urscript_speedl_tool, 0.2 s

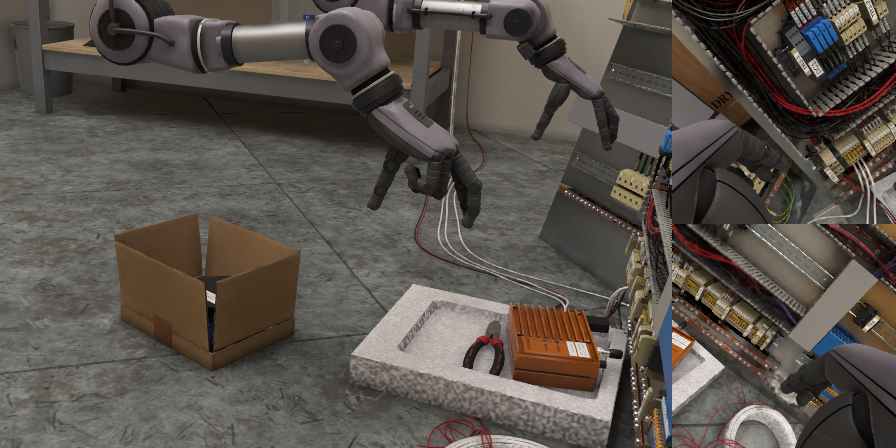R 122 311 937, 0 100 0, 96 0 -29, 96, tips 15 -12 123, 26 105 124, 5 106 125, -11 40 67, -27 38 61. L 421 306 1342, 0 100 0, -96 0 29, 96, tips 15 12 123, 26 -105 124, 5 -106 125, -16 -106 122, -40 -102 103. Base. Camera 662, 2 34 94, 100 -5 0

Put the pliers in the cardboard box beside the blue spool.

speedl(in_tool([-0.026, -0.094, 0.124, 0.00, 0.00, 0.54]), a=5) # right
rq_move(19) # right
set_thumb([0.000, 0.036, 0.003]) # right
set_index([-0.005, -0.036, 0.003]) # right
set_middle([0.000, -0.034, 0.000]) # right
set_ring([0.000, 0.004, -0.005]) # right
set_little([0.000, 0.000, 0.000]) # right
speedl(in_tool([0.000, 0.000, 0.000, 0.00, 0.00, 0.00]), a=5) # left
rq_move(0) # left
set_thumb([0.000, 0.000, 0.000]) # left
set_index([0.000, 0.000, 0.000]) # left
set_middle([0.000, 0.000, 0.000]) # left
set_ring([0.000, 0.000, 0.000]) # left
set_little([0.000, 0.000, 0.000]) # left
set_base([0.000, 0.000, 0.00])
